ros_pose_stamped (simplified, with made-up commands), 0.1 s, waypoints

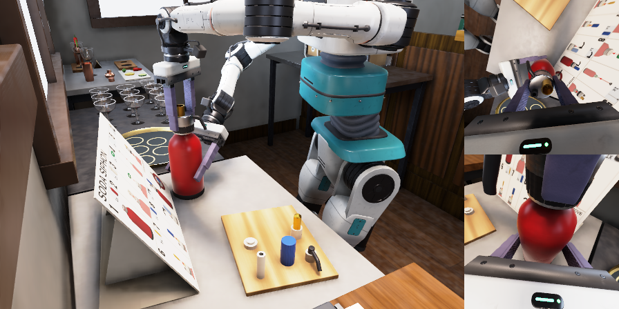R 526 106 816, 51 63 -59, 77 -63 0, 93. L 517 95 965, 0 0 -100, 64 77 0, 59. Base. Camera 487 972 1295, -11 -89 -45, -99 13 -2
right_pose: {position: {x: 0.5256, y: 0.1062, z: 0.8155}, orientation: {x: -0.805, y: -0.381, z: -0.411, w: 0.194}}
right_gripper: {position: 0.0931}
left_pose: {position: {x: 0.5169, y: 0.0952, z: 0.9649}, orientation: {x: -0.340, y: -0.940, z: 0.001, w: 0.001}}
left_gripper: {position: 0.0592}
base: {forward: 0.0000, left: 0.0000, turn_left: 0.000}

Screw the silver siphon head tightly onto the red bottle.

right_pose: {position: {x: 0.5256, y: 0.1054, z: 0.8165}, orientation: {x: -0.808, y: -0.381, z: -0.407, w: 0.194}}
right_gripper: {position: 0.0829}
left_pose: {position: {x: 0.5159, y: 0.0948, z: 0.9652}, orientation: {x: -0.337, y: -0.941, z: -0.001, w: -0.001}}
left_gripper: {position: 0.0772}
base: {forward: -0.0001, left: -0.0001, turn_left: 0.000}
